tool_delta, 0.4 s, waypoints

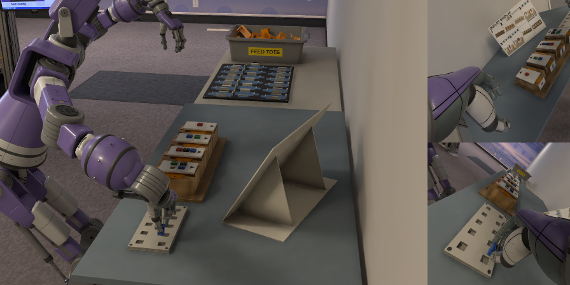R -139 776 1278, 2 99 10, 17 -10 98, 13, tips 15 34 124, 24 62 125, 6 62 125, -10 40 58. L -164 526 2179, 0 100 0, -81 0 59, 48, tips 15 -15 125, 24 -78 125, 6 -79 125, -10 -40 67. Base. Camera 843, 0 39 92, 100 0 0

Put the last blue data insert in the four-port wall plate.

R511585489493507501488t500509497i499496499m500495498r500501499 L500500500500500500501t500500500i500500500r500500500 B500500500
